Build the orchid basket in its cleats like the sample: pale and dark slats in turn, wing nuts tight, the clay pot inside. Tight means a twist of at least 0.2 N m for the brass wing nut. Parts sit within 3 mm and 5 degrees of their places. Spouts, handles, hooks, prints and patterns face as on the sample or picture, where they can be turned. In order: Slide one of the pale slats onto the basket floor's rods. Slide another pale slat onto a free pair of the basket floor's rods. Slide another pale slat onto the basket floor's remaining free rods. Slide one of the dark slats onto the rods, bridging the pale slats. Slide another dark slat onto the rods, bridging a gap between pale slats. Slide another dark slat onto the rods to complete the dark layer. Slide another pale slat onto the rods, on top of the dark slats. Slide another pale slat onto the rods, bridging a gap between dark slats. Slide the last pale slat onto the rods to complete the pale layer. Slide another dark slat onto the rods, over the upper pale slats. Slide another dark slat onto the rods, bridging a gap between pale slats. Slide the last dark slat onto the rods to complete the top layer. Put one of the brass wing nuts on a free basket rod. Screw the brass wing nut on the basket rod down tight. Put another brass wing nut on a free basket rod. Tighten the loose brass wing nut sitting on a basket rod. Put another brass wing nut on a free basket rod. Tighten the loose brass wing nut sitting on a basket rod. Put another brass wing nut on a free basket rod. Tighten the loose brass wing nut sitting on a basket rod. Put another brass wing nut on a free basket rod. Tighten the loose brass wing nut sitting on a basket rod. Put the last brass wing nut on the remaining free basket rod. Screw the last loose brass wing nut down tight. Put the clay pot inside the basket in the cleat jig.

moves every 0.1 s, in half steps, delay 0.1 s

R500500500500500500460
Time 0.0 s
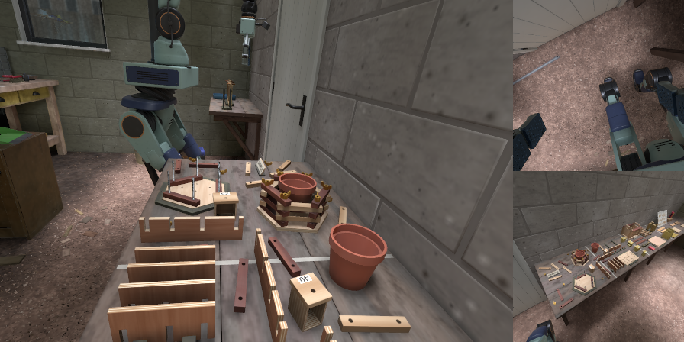C522 R486498566500600501498501400138e421378534

R503502495500498500460
R506506487499496502460
R512516472499490502460
R521526454500484500460
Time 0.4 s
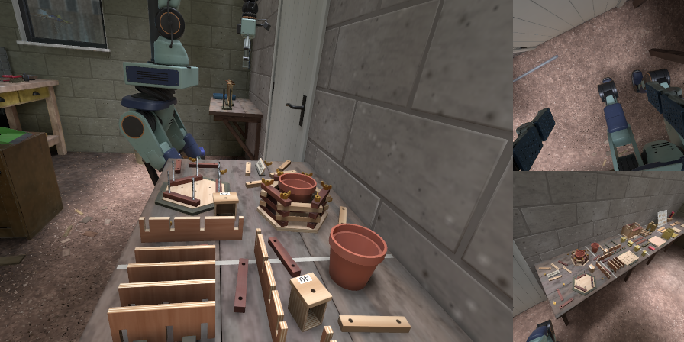C522 R487499564500600500501500400112e421378534

R529534438500478500460
R536538423500472500460
R539542418500470500460
R540544416500470500468
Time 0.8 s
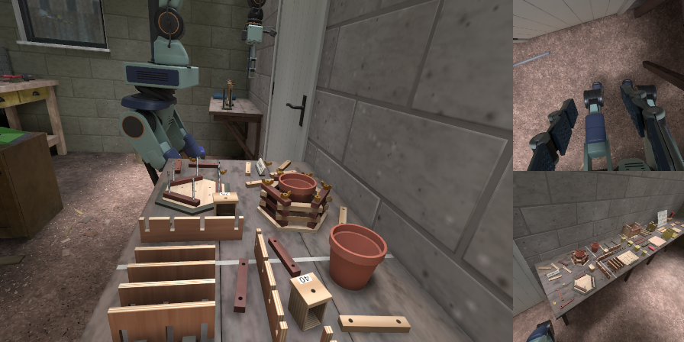C522 R495508547499600501521501402047e431380534

R543544416498470499500
R543544416499468497500
R539544418499468497500
R540544416498470499500
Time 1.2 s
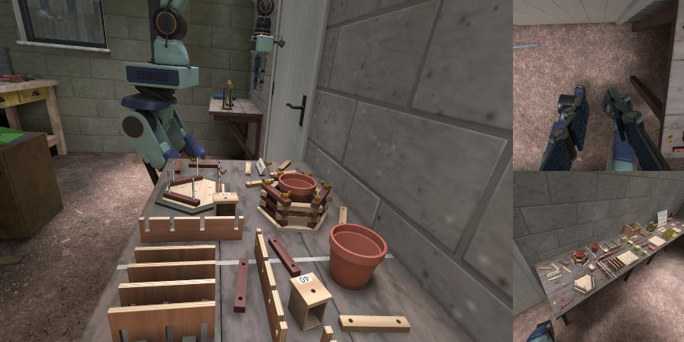C522 R503516531500600501540501409029e441382531

R540544416500470500500
R543544416500470500500
R543544416498470499500
R539544418499470497500
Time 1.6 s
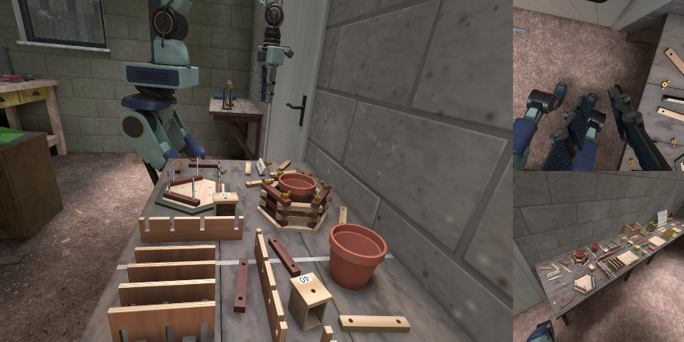C522 R512526513499600501560501420030e454389523

R540544416499468497500
R542542418499468497500
R542544418498470499500
R540546416498470499500
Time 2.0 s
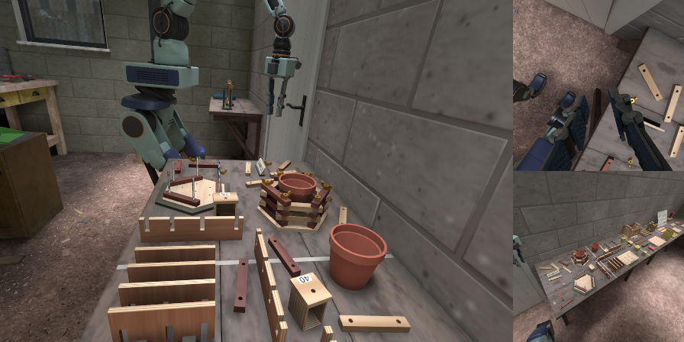C522 R521536495499600501577501436030e465397511

R541552419498470499500
R538554423501472498500
R532556433501478498500
R525556448499486497500
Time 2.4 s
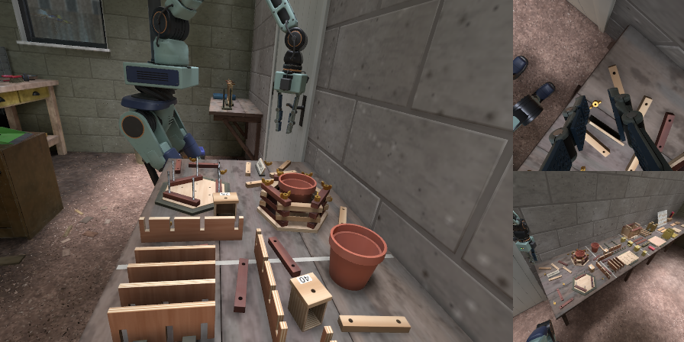C522 R529547477499600501589501454030e473410498

R516546470497492498500
R508534486
R503518495
hold
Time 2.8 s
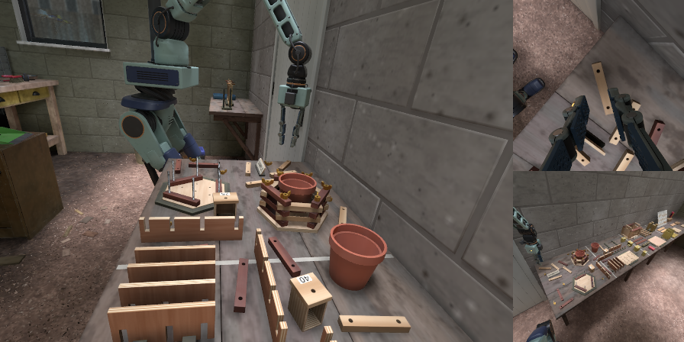C522 R532557471499600500591501459030e478420491

hold
R500502500
R500514493501500498500
R501526484
R501538484
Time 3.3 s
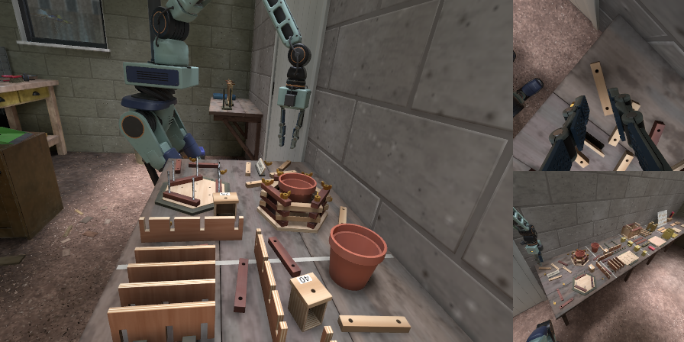C522 R532558471500600500591500459030e478421491

R501544491498502499500
R499542497
R500534500
R500520500
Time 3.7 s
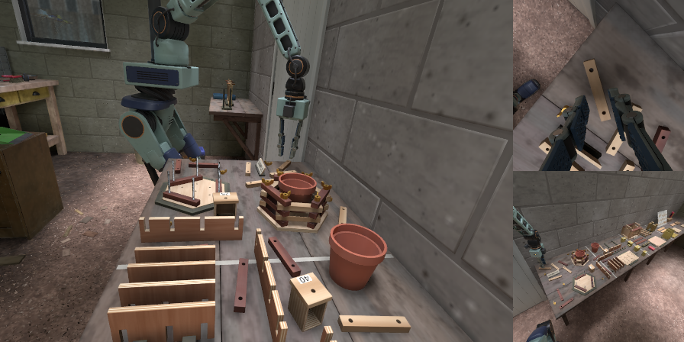C522 R532567468501600500591499458029e481427488

hold
hold
hold
R499512502
R499524502501498498500
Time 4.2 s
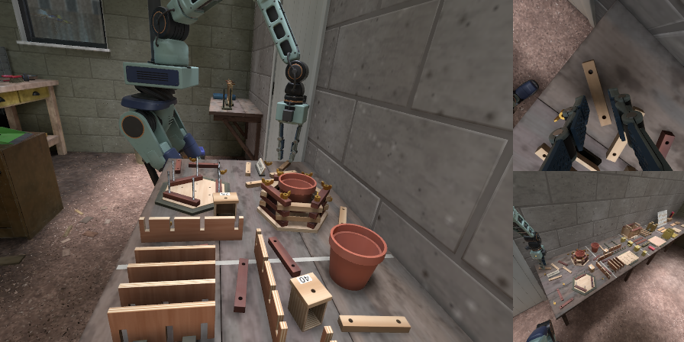C522 R532569468501600499591499458030e482429488

R500526500
R500520500
R500514500
R500510500
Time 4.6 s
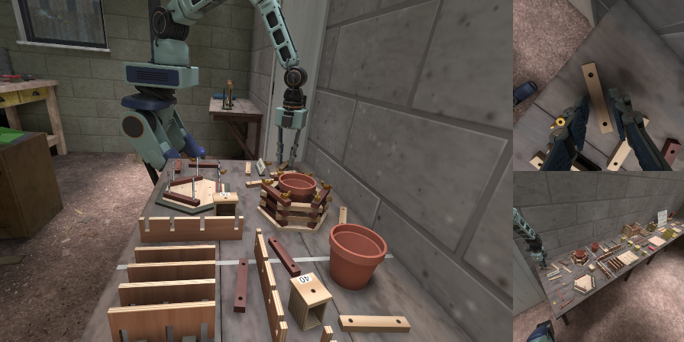C522 R532574468501600500591499459030e483432487

hold
hold
hold
R500500500500500500479
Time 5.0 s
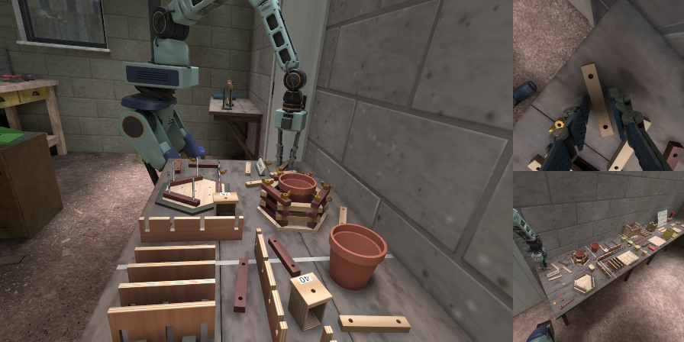C522 R532575468501600500591499459029e483433487

hold
hold
hold
hold
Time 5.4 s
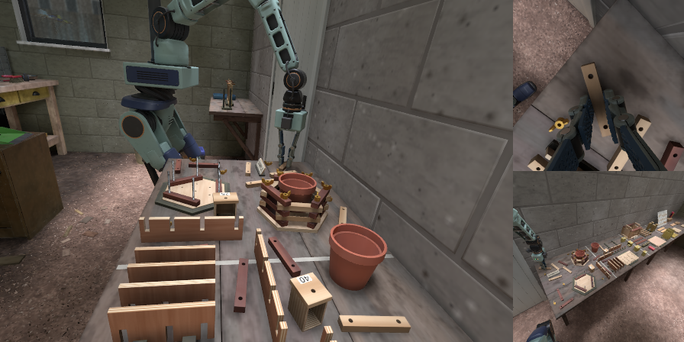C522 R532575468501600500591499459016e483433487

hold
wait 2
R500488500
R500474500
R500452500
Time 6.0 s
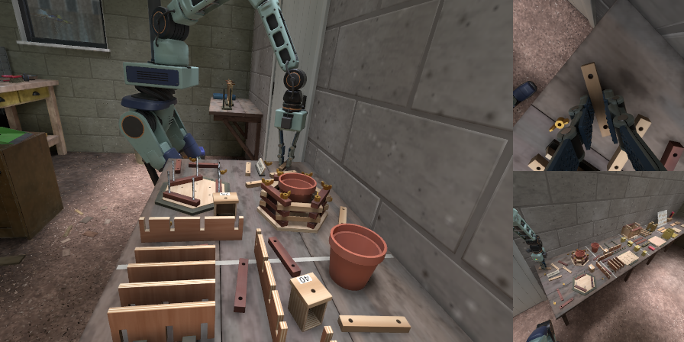C522 R532575468501600500591499459016e483433487

R500432500
R500410500
R503402507499498502500
R513410529499494502500
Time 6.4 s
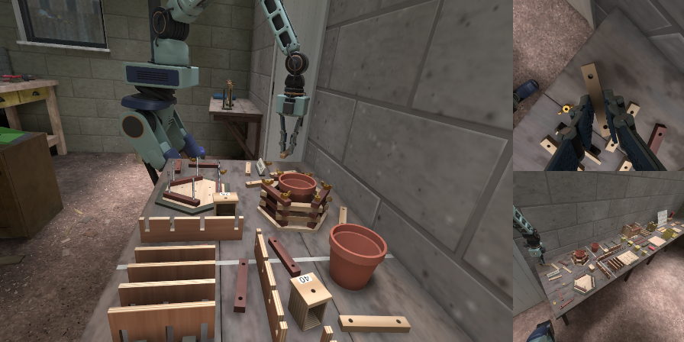C522 R532560468502600499591498459016e478422489

R524426552500492500500
R528460565
R530486566502498501500
R525498551
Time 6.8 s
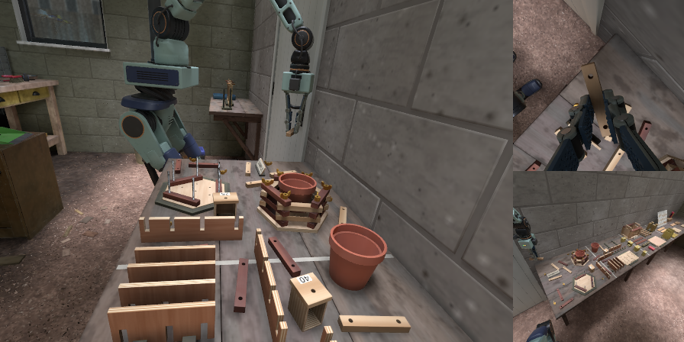C522 R537545480502600499593498462016e476413498

R516500531
R506502513
hold
hold
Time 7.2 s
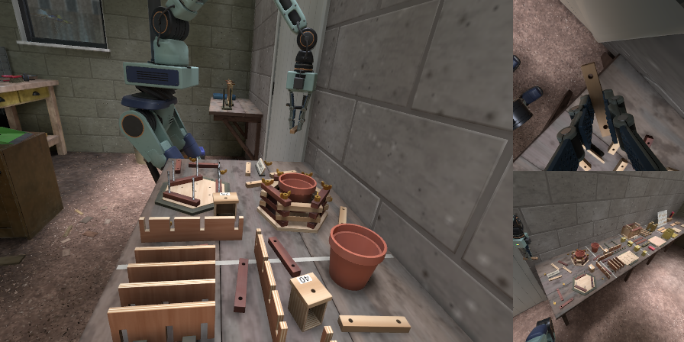C522 R540545486502600500593498463016e477413500

hold
B498499495
B491497481
B483495464
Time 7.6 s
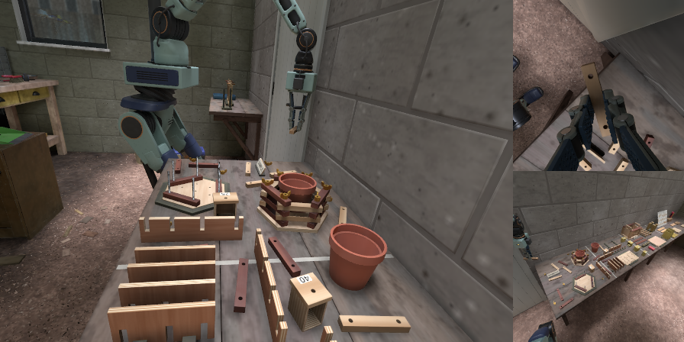C522 R539545484502600500592498462016e477413500

R497498498 B479494456
B482494461
B490496477
R503500502499498502500 B497497489
